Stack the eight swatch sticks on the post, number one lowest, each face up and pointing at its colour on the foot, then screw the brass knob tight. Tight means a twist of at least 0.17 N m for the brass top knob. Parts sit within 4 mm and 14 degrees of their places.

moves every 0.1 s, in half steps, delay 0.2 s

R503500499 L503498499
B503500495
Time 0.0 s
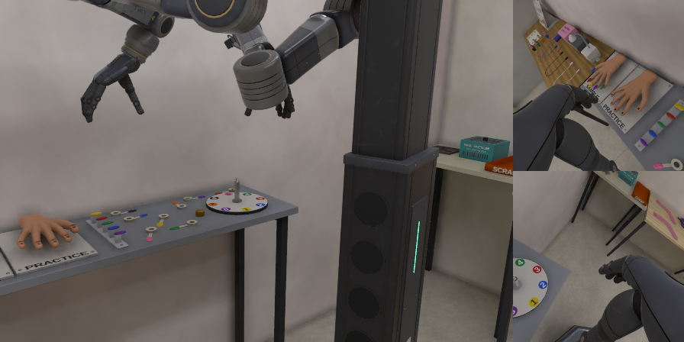C515 R506545564486599502579510560096t515488623i521606624m504606625r487607622l472604602e502517473 L416540520504599511592492539096t515512623i521394624m504394625r487393622l472396602e417470453

B512501482
B524503465
B535504450
B543503440
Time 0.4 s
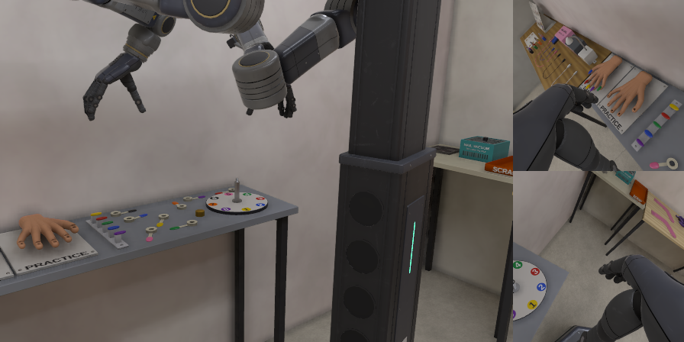C515 R508544567486599503582510556096t515488623i521606624m504606625r487607622l472604602e498517477 L416539528504599511594492534096t515512623i521394624m504394625r487393622l472396602e413470462

B546503435
B545503436
B540503441
B533503452
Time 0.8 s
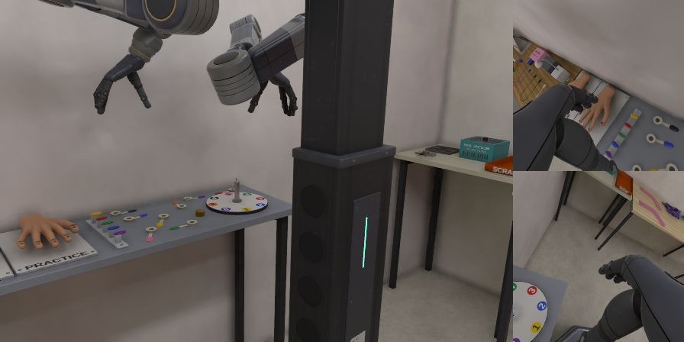C515 R511545584488599505592509539096t515488623i521606624m504606625r487607622l472604602e486517496 L413541563507599509598492516096t515512623i521394624m504394625r487393622l472396602e399471497

B523502466
B511501483
hold
hold
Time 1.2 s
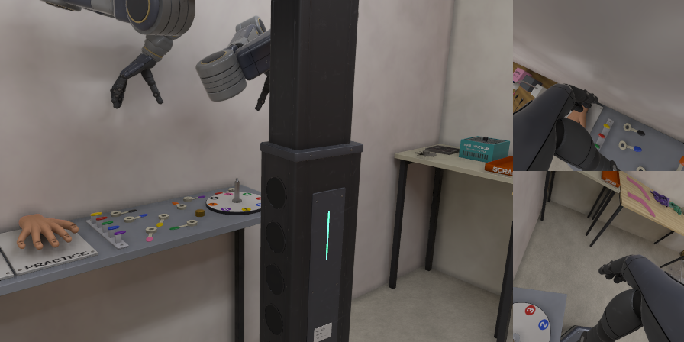C515 R516545592488599506595510529096t515488623i521606624m504606625r487607622l472604602e481517506 L416540582507599508600492505096t515512623i521394624m504394625r487393622l472396602e394470518

hold
hold
hold
hold
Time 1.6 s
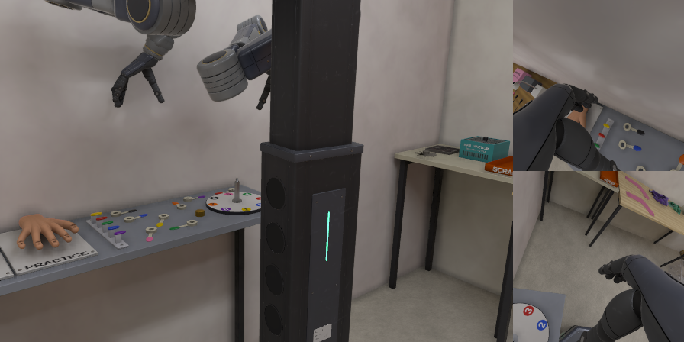C515 R516545590488599507595510529096t515488623i521606624m504606625r487607622l472604602e481517506 L417540580507599509600492505096t515512623i521394624m504394625r487393622l472396602e394470517

hold
hold
hold
hold
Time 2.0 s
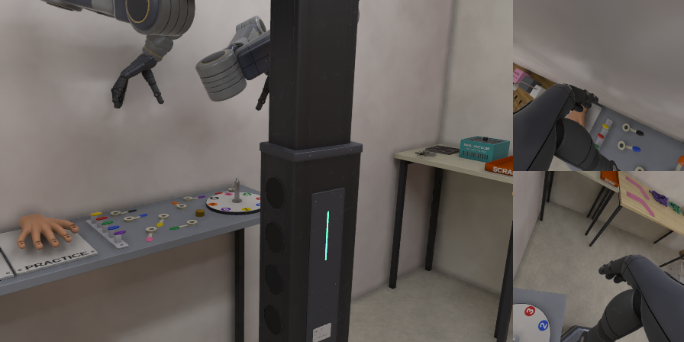C515 R516545591488599507595510529096t515488623i521606624m504606625r487607622l472604602e481517506 L416540581507599509600492505096t515512623i521394624m504394625r487393622l472396602e394470517

R502506501 L502504501
R502518501e498518503 L502518501e502518501
R503532499e498534503 L503532499e500536500
R501542498e499544502 L502544497e500546500
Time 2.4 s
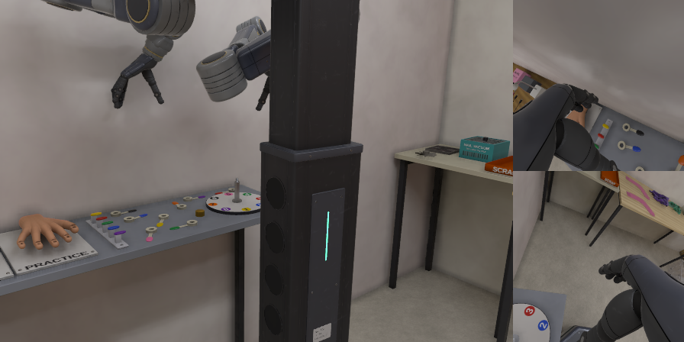C515 R516547591488599507595510529096t515488623i521606624m504606625r487607622l472604602e481519506 L416542581507599509600492505096t515512623i521394624m504394625r487393622l472396602e394472517

R501552498e503548499 L501552498e501548503
R502552497e503548499 L501550498e501548503
R503546499e502544501 L503544499e501546503
R503536499e498538503 L503536499e500540500
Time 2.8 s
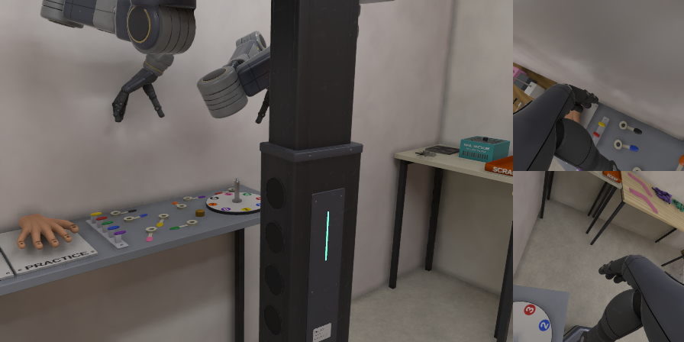C515 R516559591488599507595510529096t515488623i521606624m504606625r487607622l472604602e482529506 L416554581507599509600492505096t515512623i521394624m504394625r487393622l472396602e394482517

R503538499e498540503 L503538499e500542500
R501542498e499542502 L501540498e500544500
R501542498e499542502 L501540498e500542500
R503536499e498540503 L501534498e500540500
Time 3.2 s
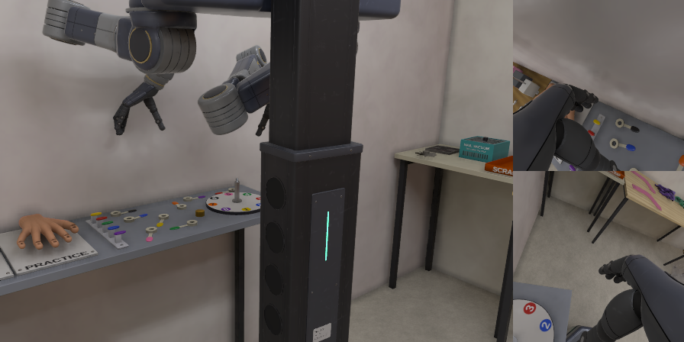C515 R516567591488599507595510529096t515488623i521606624m504606625r487607622l472604602e482538506 L416562581507599509600492505096t515512623i521394624m504394625r487393622l472396602e394491517

R503524499e494532505 L503524499e500534500
L503510499
hold
hold
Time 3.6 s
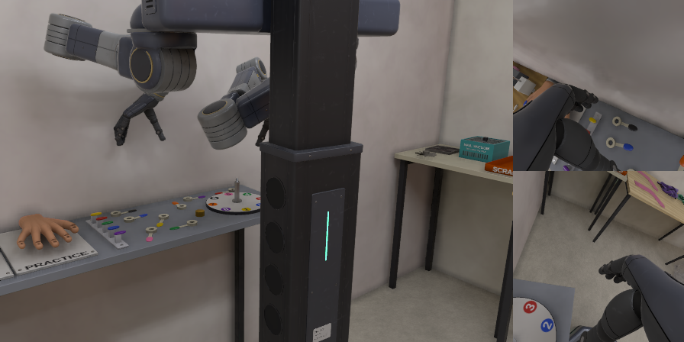C515 R516572591488599507595510529096t515488623i521606624m504606625r487607622l472604602e481544507 L416567581507599509600492505096t515512623i521394624m504394625r487393622l472396602e394498517

hold
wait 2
Li499500500m500507500r500502500
Li497500500m500533494r500520501l501508504
Li495500500m501556473r501552487l503537506
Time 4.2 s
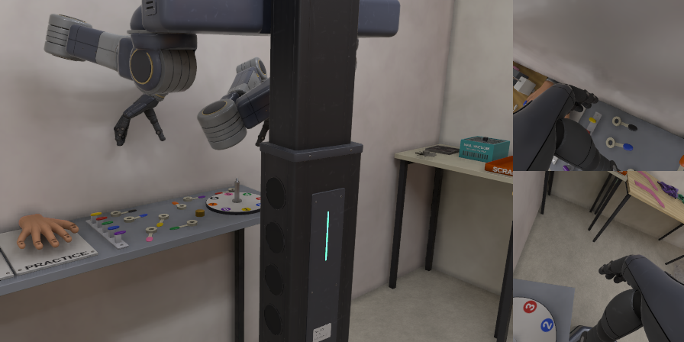C515 R516572591488599507595510529096t515488623i521606624m504606625r487607622l472604602e481544507 L416567581507599509600492505096t515512623i521394624m504395625r487394622l472396602e394498517

Li495500500m502552457r502563457l507561486
Lm502529460r502543447l507555457
Lm501509477r502515460l505528453
Lm501503491r501502486
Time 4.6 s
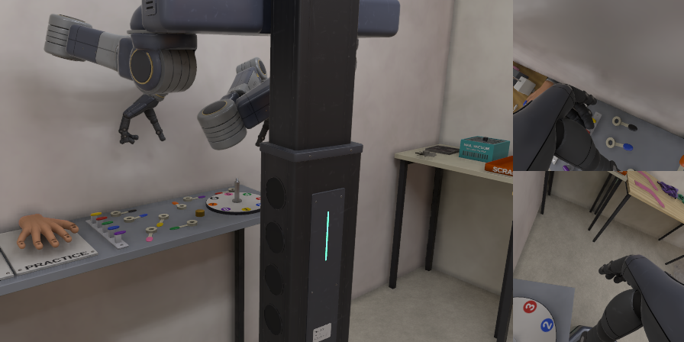C515 R516572591488599507595510529096t515488623i521606624m504606625r487607622l472604602e481544507 L416567581507599509600492505073t515512623i516395624m505453592r489455596l475447601e394498517

Lm500500494r500500498l500499493
Lm500500496r500500498l500500498
Lr500499497l500500498
Lr500500498l500500498
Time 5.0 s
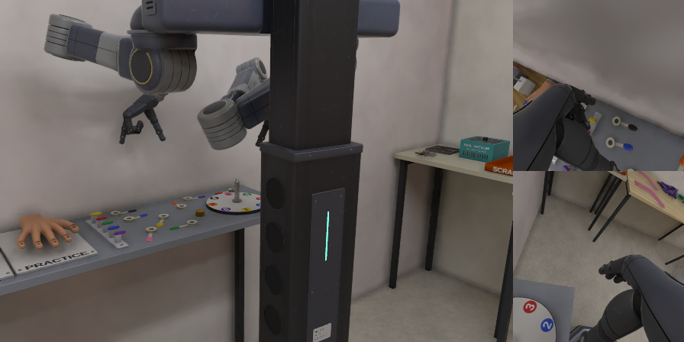C515 R516572591488599507595510529096t515488623i521606624m504606625r487607622l472604602e481544507 L416567581507599509600492505072t515512623i515395624m506456575r490460569l479461562e394498517

Lt500499500i500502501r500500498
R509502501502498501500 L506504495502502501500t500491502i500515502
R518504505504494501500 L512514489502504501500t500489501i500517499
R536508511507490500500 L520528485504506501500t500486500i500514497
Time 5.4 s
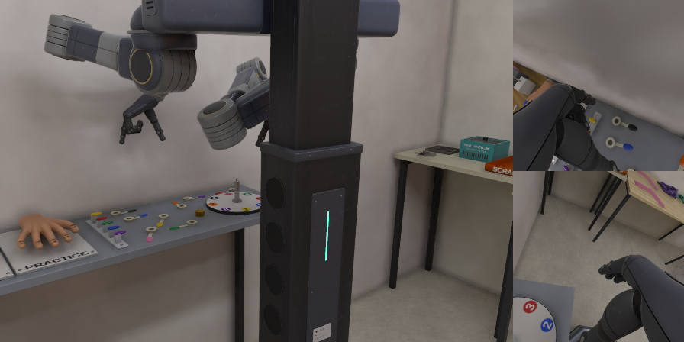C515 R516572591488599507595510529096t515488623i521606624m504606625r487607622l472604602e481544507 L416567581507599509600492505070t515511623i515396624m506457574r490460567l479461560e394498517

R555512519508486498500 L528542480506508502500t500488495i500510487
R576518528510484500500 L534552475508508503500t500489490i501511484
R593524535512484501500 L534558475508510503500t500488484i501510487
R600530538513484502500 L530560477508510503500t501490486i501503493
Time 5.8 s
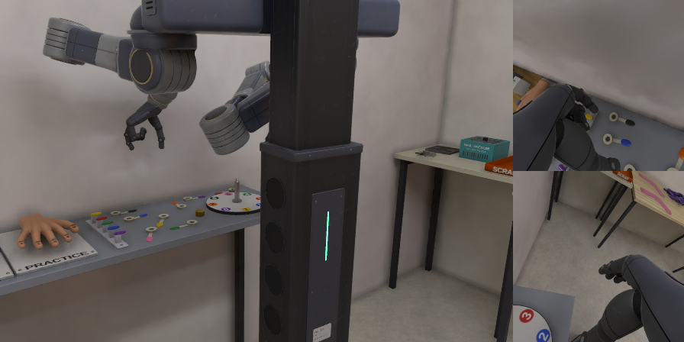C515 R525575595487599511592508538096t515488623i521606624m504606625r487607622l472604602e483550510 L421575577507599512600493499043t515495622i515417617m506457574r490460566l479461560e394502518

R602532536513482502500 L529562479509510501500t500495492i500502499
R600540535514482500500 L525564481509510501500t500496497i500501500
R595548534514484500500 L521566483508512503500t500498499i500504499
R578556527513484502500 L519568484508512503500t500495499i501507498m500500498r500500498l500499498
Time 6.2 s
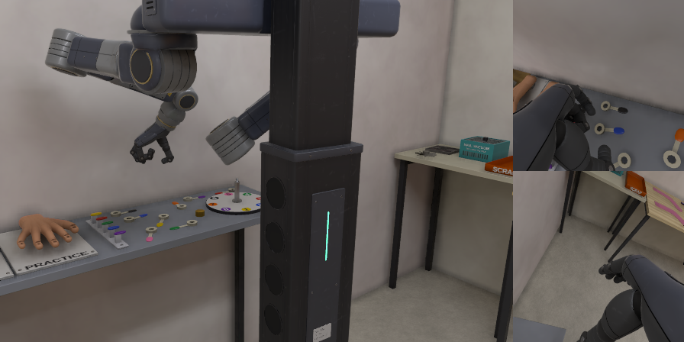C515 R546581603484597518586505550096t515488623i521606624m504606625r487607622l472604602e488561525 L427589573506598518600495492029t516484607i516424608m506457574r490460566l479461560e394509519

R558560518512484504500 L516570487509510501500t500499500i500501500m500499500r500500499l500499500e505550503
R535552509509486504500 L512570489509510501500i499498501m500500501r500500501
R515538503508490503500 L507570490509510501500i499496501m500500501r500500501l500500501
R503522499 L505568493510510500500
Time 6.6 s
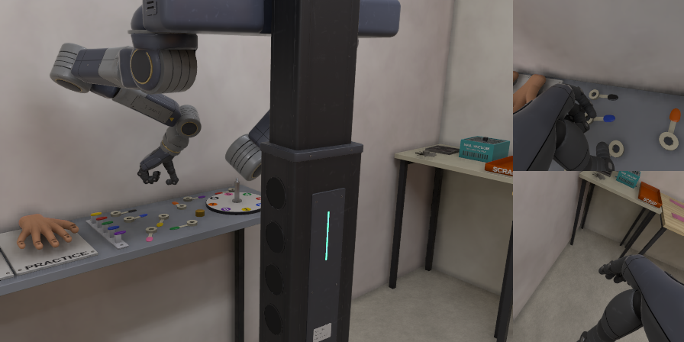C515 R562595609479595524579501562096t515488623i521606624m504606625r487607622l472604602e498571530 L431606570507597524598498482024t516481607i517427607m506456574r490460565l479461559e396519521

R501508498503498499500 L503566495510510500500
L502556497507508500500
L502538497506506502500
L501520498
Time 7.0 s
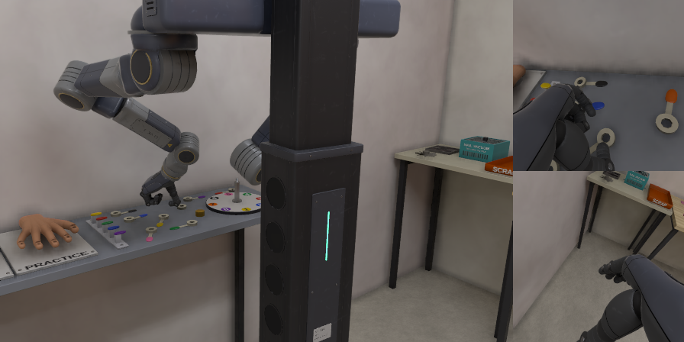C515 R562597609478594526577500564096t515488623i521606624m504606625r487607622l472604602e499571528 L432619569509595529597499475026t516481607i516425608m506456574r490460566l478461560e398528521

hold
hold
hold
hold
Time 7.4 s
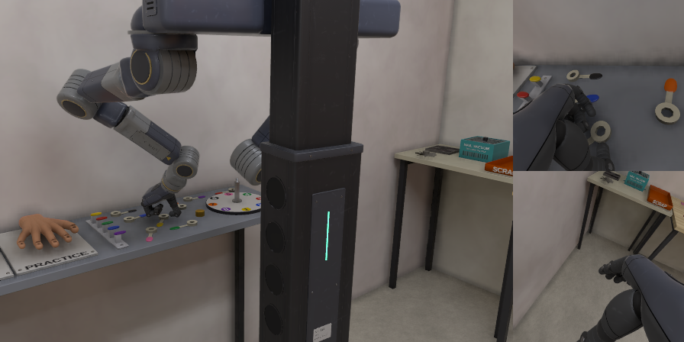C515 R562597609478594526577500564096t515488623i521606624m504606625r487607622l472604602e499571528 L432623569508595531596500474026t516481607i516425608m506456574r490460566l478461560e398530521

hold
L499498497
R501500496
L501498498
R501498498
hold
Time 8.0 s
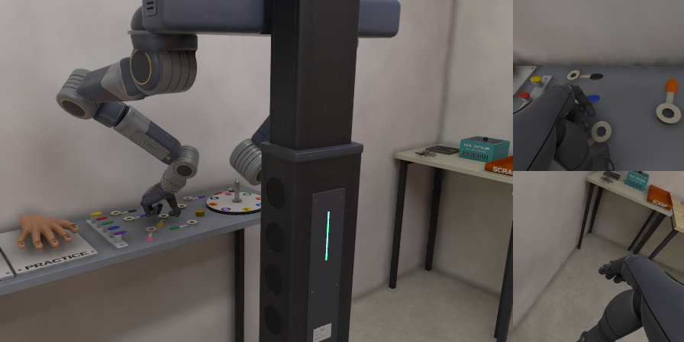C515 R562597609478594526577500564096t515488623i521606624m504606625r487607622l472604602e498571528 L432623569508595531596500474026t516481607i516425608m506456574r490460566l478461560e398529521

L501500498t501495499i501505500
L501506498
L501512498t501496500i501505500
L501512498i500505500
L501510498i500505500
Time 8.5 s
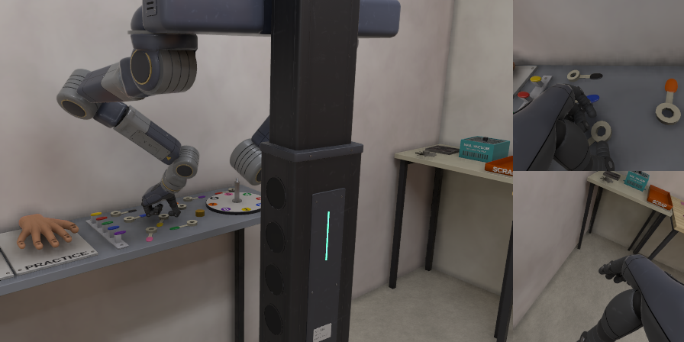C515 R562597609478594526577500564096t515488623i521606624m504606625r487607622l472604602e498571528 L432624569508595531596500474020t517477606i517429608m506456574r490460566l478461560e399530521

L501506498t500498500i500505500
Lt500497500i500505500
Lt500499499i500501499
Lt500496498i501503498m500500498r500500498l501500498
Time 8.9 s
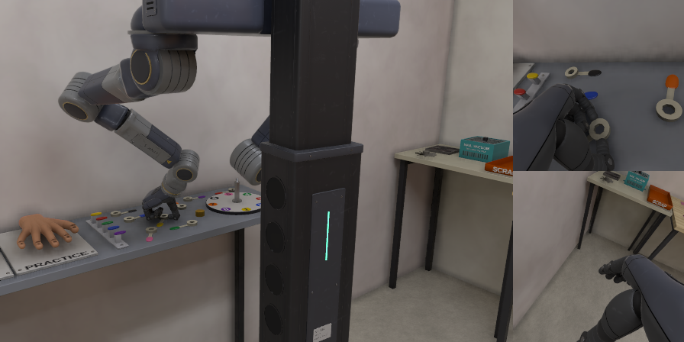C515 R562597609478594526577500564096t515488623i521606624m504606625r487607622l472604602e498571528 L432625569508595531596500474016t517476607i517434608m506457574r490460566l478461560e399531521

Lt500493498i501506497m500500497r500500497
L501498498t500493498i501507497m500500497r500500497l501500497
L501490498t500493498i501509497m500500497r500500497
L502478501m500500497r500500497l501500497
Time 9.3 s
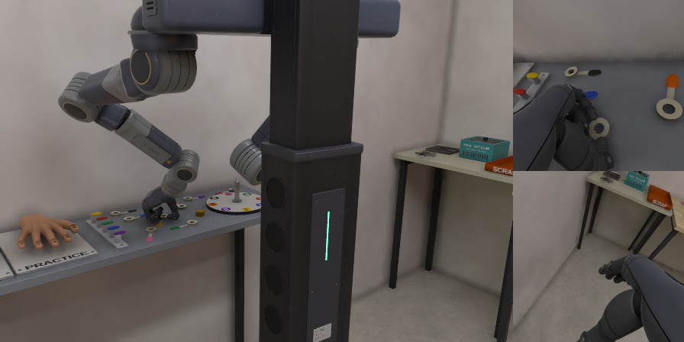C515 R562597609478594526577500564096t515488623i521606624m504606625r487607622l472604602e498571528 L432625569508595531596500474014t517474606i517434607m506456571r490460563l479461557e399531521

L509458504500498500500m500500497r500500497
L521442512500494500500m500500497r500500497l500500498
L542432524500490500500m500500497r500500497l500500498
L558430535500486500500
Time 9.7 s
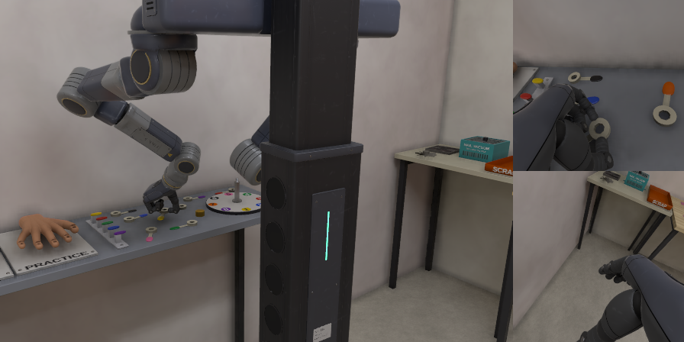C515 R562597609478594526577500564096t515488623i521606624m504606625r487607622l472604602e498571528 L434617570508595531597500476014t517474607i517434608m506456568r490460560l479461555e399527522

L573438543500484500500m500500497r500499498l500499498
L578448549500484500500e565510554
R501500498 L582458550500484500500
L585466549500484500500m500499498r499499499l500499499
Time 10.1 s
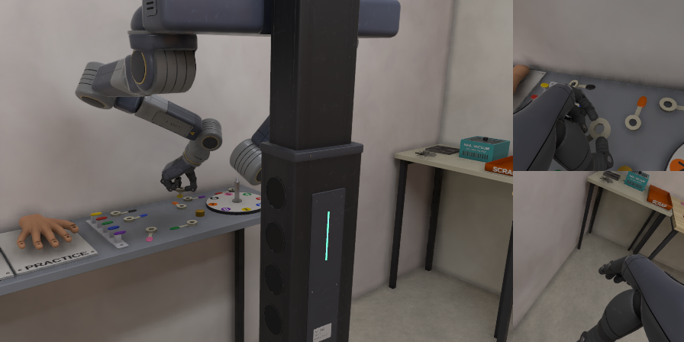C515 R562597609478594526577500564096t515488623i521606624m504606625r487607622l472604602e498571528 L449604580504595532599500487014t517474607i517434608m506456565r490460558l479460552e409526533

L586472552502484501500
L587476553502484501500
L587484553501484498500r500499499l500499499
L584494551501486498500
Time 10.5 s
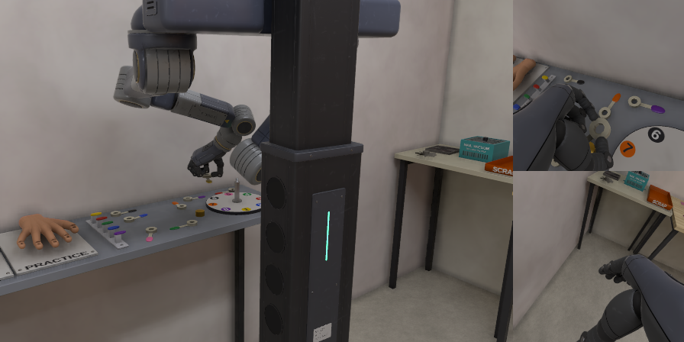C515 R562597609478594526577500564096t515488623i521606624m504606625r487607622l472604602e498571528 L467597591500595532600501499014t517474607i517434608m506455563r490459557l478459552e429527544

L573508543500486500500
L557518534502486501500
L534522521503488499500
L513520509501492498500
